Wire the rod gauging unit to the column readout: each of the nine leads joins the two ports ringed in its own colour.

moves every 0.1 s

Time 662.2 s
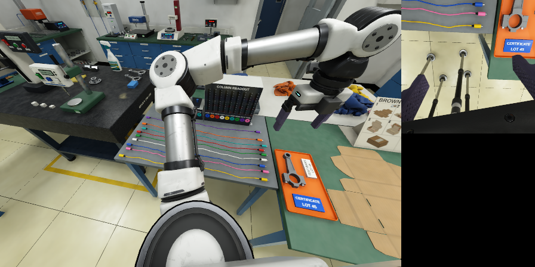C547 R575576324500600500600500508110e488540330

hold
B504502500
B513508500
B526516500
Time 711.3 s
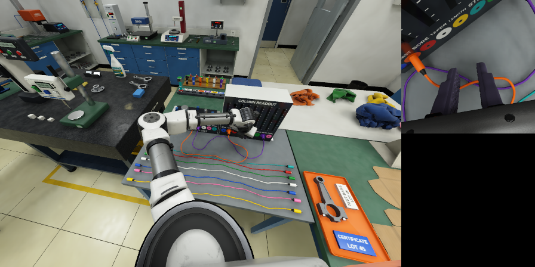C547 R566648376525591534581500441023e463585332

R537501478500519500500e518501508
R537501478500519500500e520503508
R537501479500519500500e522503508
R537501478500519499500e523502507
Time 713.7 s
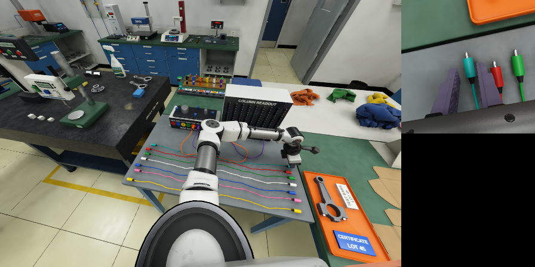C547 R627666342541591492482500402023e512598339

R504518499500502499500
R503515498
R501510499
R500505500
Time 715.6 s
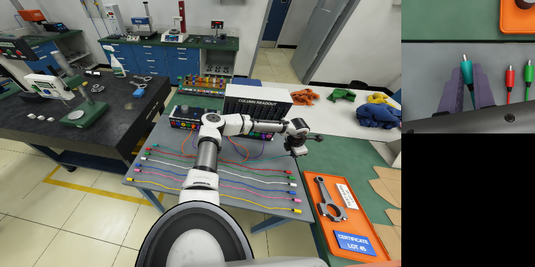C547 R627653351542591503507500400013e513591340

R487485527501480499500
R482493526500480500500
R477498522500481500500
R473499519500481500500e480493501
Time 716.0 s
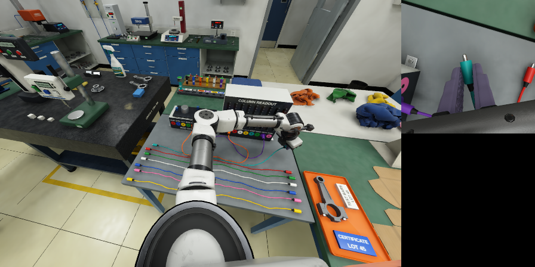C547 R621650360540591514533500405013e507588341

R470499516500481500500e477493501
R469499514500481500500e478493500
R468500512500480501500
R468499512500480501500
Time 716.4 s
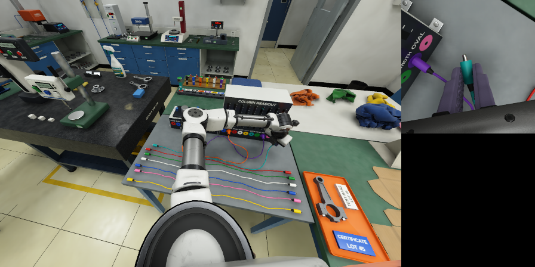C547 R607650366535590525558500419013e497586341

R467500511500481500500
R466500511500481500500e477495498
R466500511500481500500
R467500511500481501500
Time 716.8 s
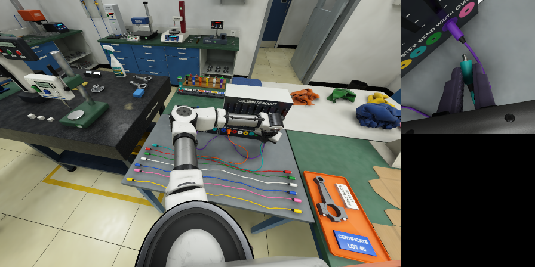C547 R591649372525590535581500442013e488584340

R470504513500481501500
R475510516500481500500
R483517518500483500500e501506500
R491521519500485500500
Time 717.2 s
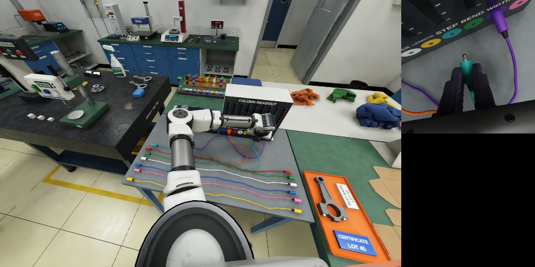C547 R582654379515591540594500465013e484586339

R497519515500490500500
R500514510500494500500
R501507505
hold
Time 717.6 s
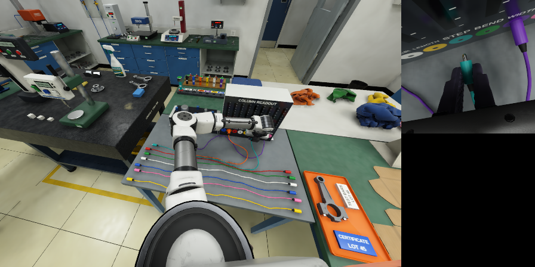C547 R582659383512591541596500473013e488589340

R500500500
R500500500
R500500501500499500500
R503501505500495500500
R505502510500492500500
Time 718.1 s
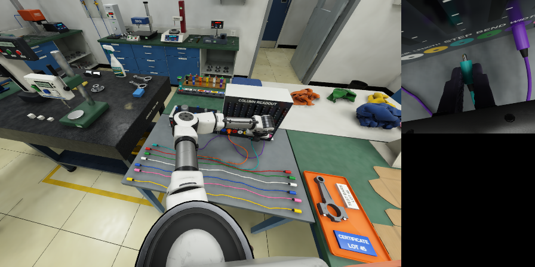C547 R582660384510591541597500476013e489590340

R504501511500494500500
R502500512
R502500514
R503500516e509498501
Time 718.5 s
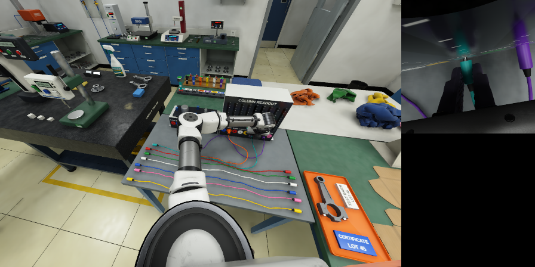C547 R584660389508591540598500481013e493591340

R502500514
hold
R500500504
R500500500
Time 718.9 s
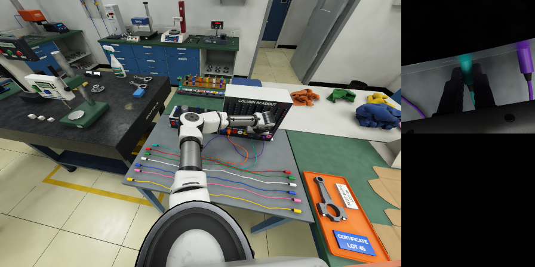C547 R584661390508591540598500481013e494591340

R500500499
hold
R500499499
hold
R500499499500500500511
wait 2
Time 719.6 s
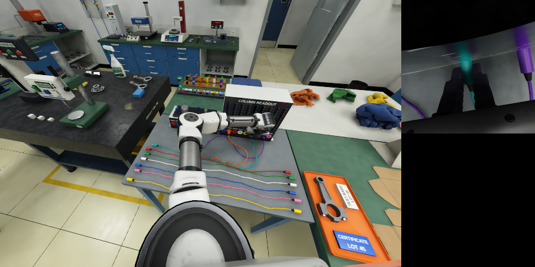C547 R584661390508591541598500481013e493591340

hold
hold
R499500500
hold
